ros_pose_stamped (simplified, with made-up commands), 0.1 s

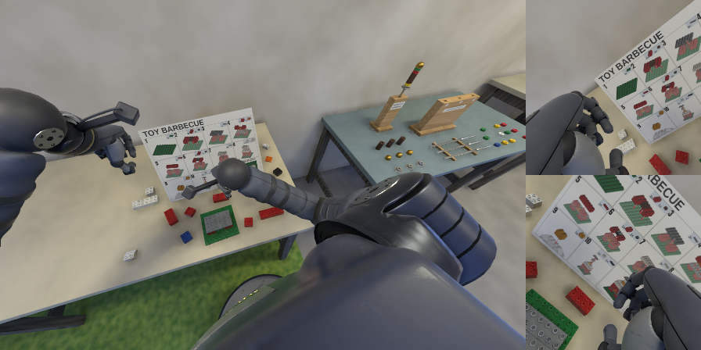R 444 -131 156, 0 1 -100, 99 -14 0, 12, tips 18 28 106, 17 66 108, 7 43 74, -9 40 66, -21 39 60. L 522 40 338, 0 0 -100, -97 26 0, 12, tips 18 -28 106, 17 -66 108, 6 -44 74, -10 -40 66, -22 -39 59. Base. Head -37 53. Camera 110 -44 663, 48 -36 -80, -60 -80 0
right_pose: {position: {x: 0.4441, y: -0.1311, z: 0.1565}, orientation: {x: -0.756, y: -0.655, z: -0.001, w: 0.003}}
right_gripper: {position: 0.0117}
right_thumb: {thumb_x: 0.0175, thumb_y: 0.0279, thumb_z: 0.1064}
right_index: {index_x: 0.0173, index_y: 0.0658, index_z: 0.1082}
right_middle: {middle_x: 0.0066, middle_y: 0.0432, middle_z: 0.0740}
right_ring: {ring_x: -0.0095, ring_y: 0.0401, ring_z: 0.0662}
right_little: {little_x: -0.0212, little_y: 0.0393, little_z: 0.0597}
left_pose: {position: {x: 0.5222, y: 0.0401, z: 0.3384}, orientation: {x: 0.609, y: -0.793, z: 0.000, w: 0.002}}
left_gripper: {position: 0.0117}
left_thumb: {thumb_x: 0.0176, thumb_y: -0.0283, thumb_z: 0.1058}
left_index: {index_x: 0.0173, index_y: -0.0663, index_z: 0.1079}
left_middle: {middle_x: 0.0063, middle_y: -0.0436, middle_z: 0.0737}
left_ring: {ring_x: -0.0096, ring_y: -0.0401, ring_z: 0.0659}
left_little: {little_x: -0.0216, little_y: -0.0390, little_z: 0.0592}
base: {forward: 0.0000, left: 0.0000, turn_left: 0.000}
head: {pan: -0.640, tilt: 0.926}

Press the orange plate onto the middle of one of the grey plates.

right_pose: {position: {x: 0.4692, y: -0.1760, z: 0.1865}, orientation: {x: -0.728, y: -0.685, z: -0.001, w: 0.003}}
right_gripper: {position: 0.0115}
right_thumb: {thumb_x: 0.0175, thumb_y: 0.0282, thumb_z: 0.1065}
right_index: {index_x: 0.0171, index_y: 0.0658, index_z: 0.1081}
right_middle: {middle_x: 0.0066, middle_y: 0.0433, middle_z: 0.0741}
right_ring: {ring_x: -0.0095, ring_y: 0.0401, ring_z: 0.0663}
right_little: {little_x: -0.0210, little_y: 0.0393, little_z: 0.0598}
left_pose: {position: {x: 0.5221, y: 0.0401, z: 0.3383}, orientation: {x: 0.609, y: -0.793, z: 0.000, w: 0.002}}
left_gripper: {position: 0.0120}
left_thumb: {thumb_x: 0.0176, thumb_y: -0.0287, thumb_z: 0.1054}
left_index: {index_x: 0.0171, index_y: -0.0662, index_z: 0.1079}
left_middle: {middle_x: 0.0063, middle_y: -0.0437, middle_z: 0.0736}
left_ring: {ring_x: -0.0096, ring_y: -0.0401, ring_z: 0.0658}
left_little: {little_x: -0.0213, little_y: -0.0391, little_z: 0.0590}
head: {pan: -0.638, tilt: 0.925}
